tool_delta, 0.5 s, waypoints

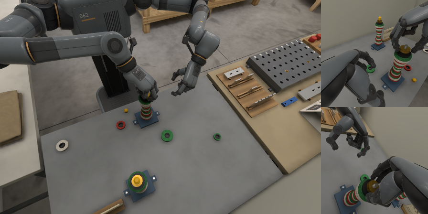R -28 531 364, -1 100 -1, 85 0 -53, 35, tips 16 21 124, 26 72 125, 6 73 125, -13 40 59. L 93 562 427, -57 82 4, -5 -9 99, 39, tips 17 -8 116, 27 -84 117, 6 -43 75, -13 -40 66. Camera 1555, 5 87 49, 100 -6 0

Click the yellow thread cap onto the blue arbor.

R499499500499500388501t500499500i500500500r500500507 L499500500500500500499t500500500i500500500m500500500r500500500
